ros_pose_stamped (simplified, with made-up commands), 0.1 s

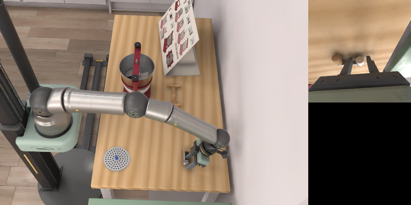R 641 -131 21, -45 -6 -89, -2 -100 8, 42. Base. Camera 464 -736 1350, 1 57 -82, 100 2 3
pose: {position: {x: 0.6405, y: -0.1313, z: 0.0207}, orientation: {x: 0.972, y: -0.021, z: -0.233, w: 0.037}}
gripper: {position: 0.0416}
base: {forward: 0.0000, left: 0.0000, turn_left: 0.000}

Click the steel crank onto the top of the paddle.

pose: {position: {x: 0.6406, y: -0.1312, z: 0.0210}, orientation: {x: 0.972, y: -0.021, z: -0.233, w: 0.037}}
gripper: {position: 0.0016}
